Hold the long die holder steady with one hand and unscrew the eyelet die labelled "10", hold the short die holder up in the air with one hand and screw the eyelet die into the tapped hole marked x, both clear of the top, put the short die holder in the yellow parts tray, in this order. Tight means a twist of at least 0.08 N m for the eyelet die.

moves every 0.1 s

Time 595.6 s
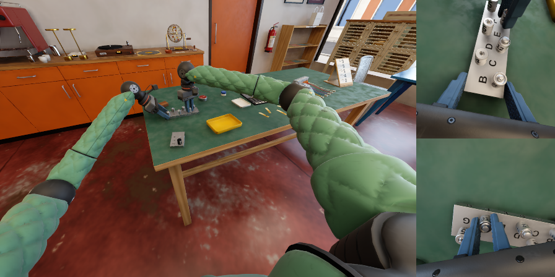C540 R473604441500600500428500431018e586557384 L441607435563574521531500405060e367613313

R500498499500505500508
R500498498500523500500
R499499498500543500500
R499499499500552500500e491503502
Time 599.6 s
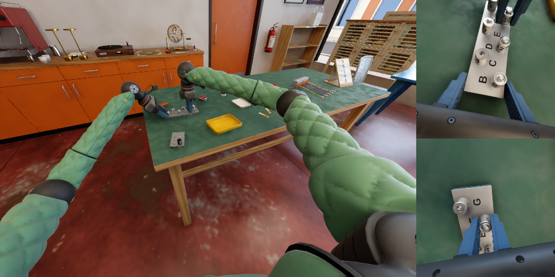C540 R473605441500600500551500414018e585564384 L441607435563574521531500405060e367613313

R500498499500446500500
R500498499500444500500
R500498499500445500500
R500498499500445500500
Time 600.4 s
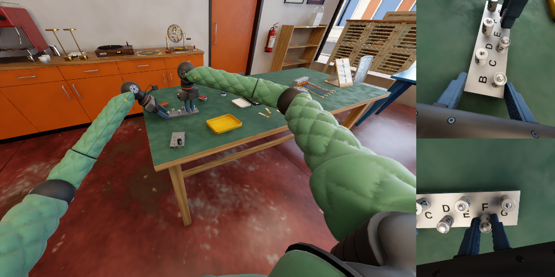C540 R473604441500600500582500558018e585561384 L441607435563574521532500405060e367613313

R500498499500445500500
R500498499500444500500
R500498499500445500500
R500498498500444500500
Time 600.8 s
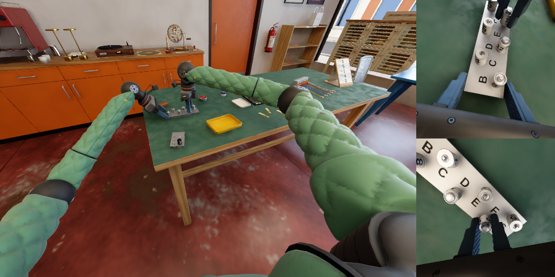C540 R473604441500600500514500599018e585560384 L441607435563574521532500405060e367613313

R499498498500443500500
R499498498500443500500
R499498499500444500500
R500498499500445500500e492499502
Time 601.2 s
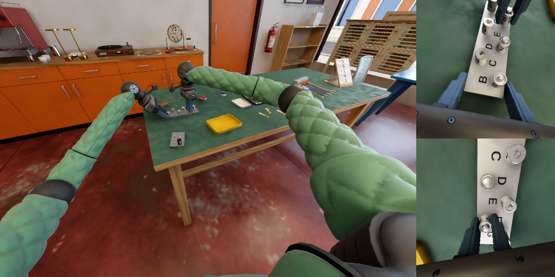C540 R473604441500600500435500576018e585559384 L441607435563574521532500405060e367613313

R500498499500444500500 L500498499
R500498498500445500500
R500498498500445500500
R500498498500445500500
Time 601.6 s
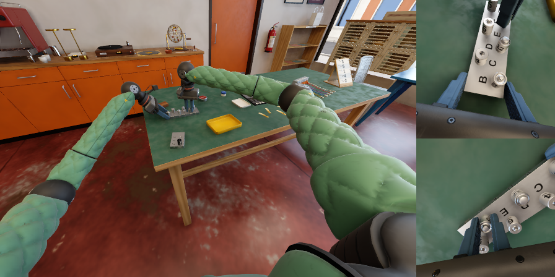C540 R473605441500600500400500505018e586558384 L441608435563574521531500405060e367613313

R499498498500445500500
R499498499500445500500
R500498499500450500500
R500498499500467500500
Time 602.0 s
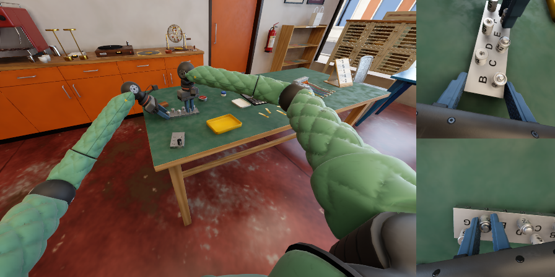C540 R473605441500600500425500434018e586557384 L441608435563574521531500405060e367613313

hold
R500498499500498500500
hold
hold
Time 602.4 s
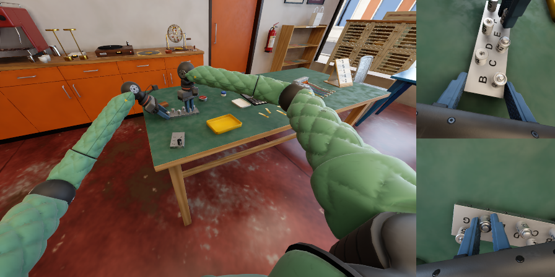C540 R473605441500600500428500431018e586557384 L442608435563574521531500405060e367613313

R500498498500501500510
R500498498500505500508
R500498498500523500500
R499498499500543500500
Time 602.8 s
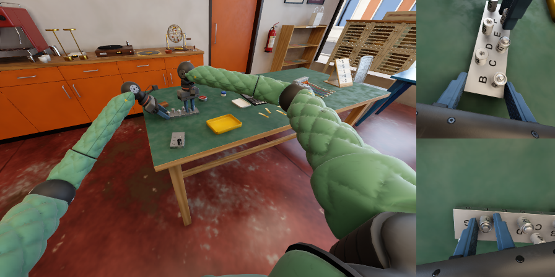C540 R473604441500600500414500450026e586558384 L441608435563574521531500405060e367613313

R499499499500553500500e491503502
R500499499500555500500
R500498499500556500500
R500498498500555500500
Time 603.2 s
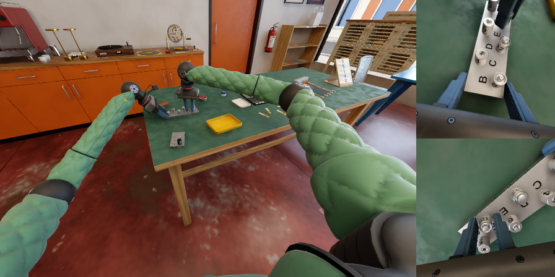C540 R473604441500600500404500529026e586558384 L441607435563574521531500405060e367613313

R499498498500555500500
R500498499500556500500
R500498499500555500500
R500499499500555500500
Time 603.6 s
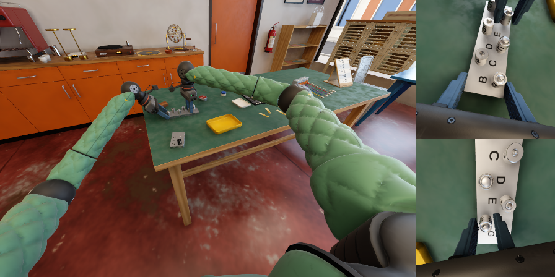C540 R473604441500600500456500590026e586559384 L441607435563574521531500405060e367613313

R499499499500556500500
R499498499500556500500e491503502
R499498498501555500500
R500498499501555500500
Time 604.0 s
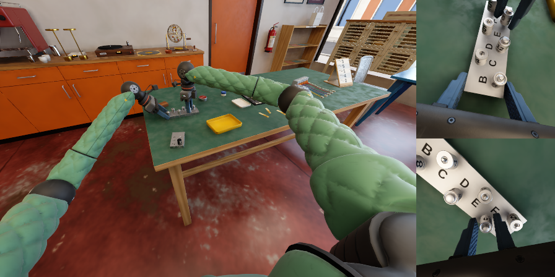C540 R472604441500600500537500593026e586559384 L441607435563574521531500405060e367613313

R500498499500556500500
R500498499500555500500
R500498498500555500500
R500498498500555500500
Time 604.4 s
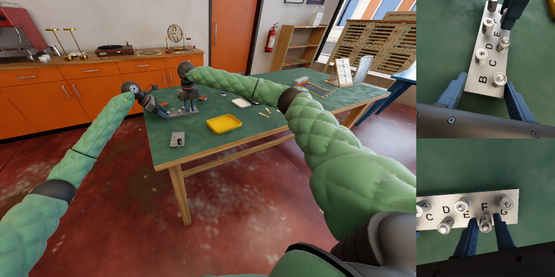C540 R473604441500600500593500536026e586561384 L441607435563574521531500405060e367613313

R500499499500555499500
R499499499500555499500
R499498499500556500500
R500498499500556500500e493504501
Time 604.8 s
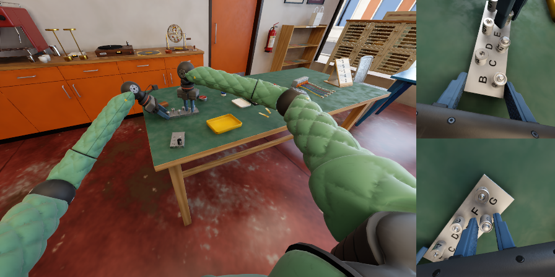C540 R473604441500600500590500456026e585563384 L442607435563574521531500405060e367613313

R500498499500555500500
R500498499500555500500
R499499498500554500500
R500499498500552499500
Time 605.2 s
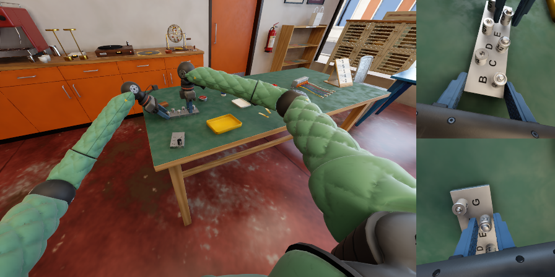C540 R472605441500600500530500405026e585564384 L441608435563574521531500405060e367613313

R500498499500532499500
R500498499500513500500
hold
hold
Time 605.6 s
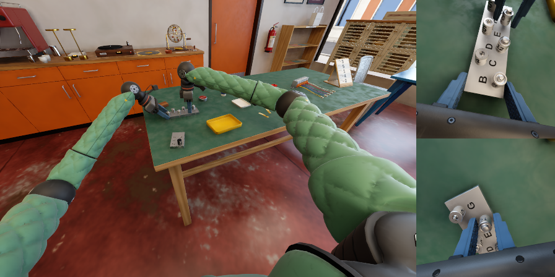C540 R473605441500600499510499400026e585565384 L441608435563574521531500405060e367613313

R500498499500499500474
hold
hold
hold
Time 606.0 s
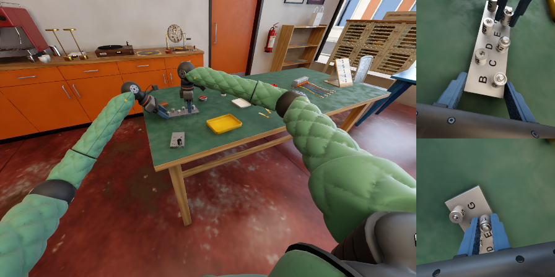C540 R473604441500600499510499401018e585565384 L441608435563574521531500405060e367613313

R499498499501496500500
R499498499501477500500
R499498499500457500500
R499498498500448500500
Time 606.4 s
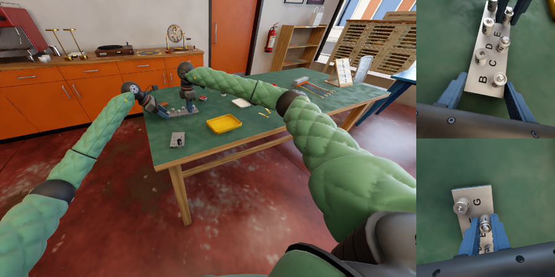C540 R473604441500600500550500414018e585564384 L441608435563574521531500405060e367613313

R499498498500445500500
R500498498500443500500
R500498498500444500500
R500498498500445500500
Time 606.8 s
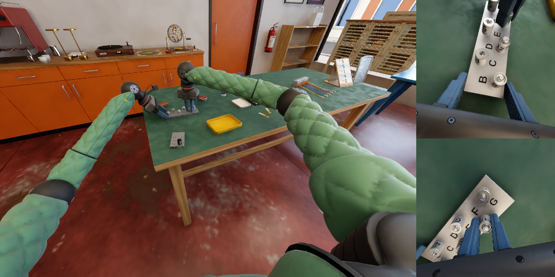C540 R473604441500600500598500479018e585563384 L442608435563574521531500405060e367613313

R499498499500444500500
R499498499500444500500
R499498498500445500500
R500498498500445500500
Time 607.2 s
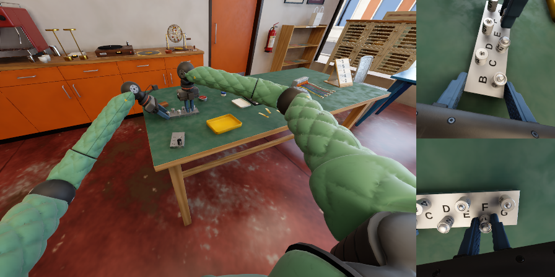C540 R473604441500600500581500558018e585561384 L441608435563575521531500405060e367613313

R500498498500444500500
R500498498500445500500
R500498499499444500500
R500498499499446500500
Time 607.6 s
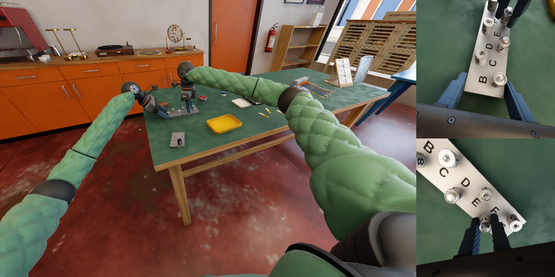C540 R473604441500600500512500599018e585560384 L441608435563574521531500405060e367613313

R500498499500444500500e492499502
R500498499500445500500
R500498499500445500500
R500498499500445500500
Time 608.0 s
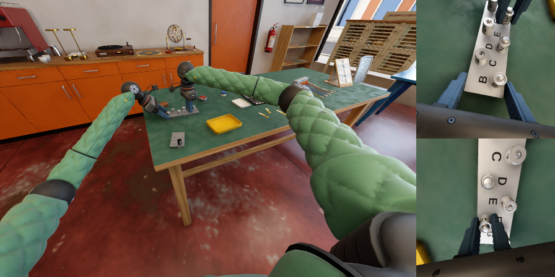C540 R473604441500600500436500577018e586559384 L441608435563574521531500405060e367613313

R500498499500445500500
R500498499500444500500
R500498499500445500500
R500498499500445500500
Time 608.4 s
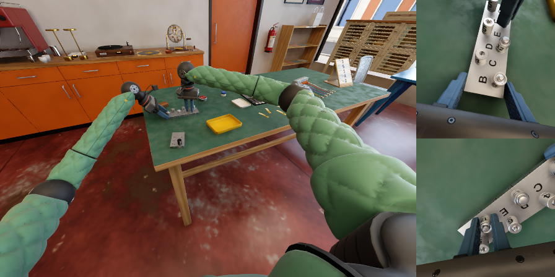C540 R473604441500600500400500505018e586558384 L441608435563574521531500405060e367613313

R500498499500445500500
R500498499500445500500
R499498499500449500500
R499498499500468500500
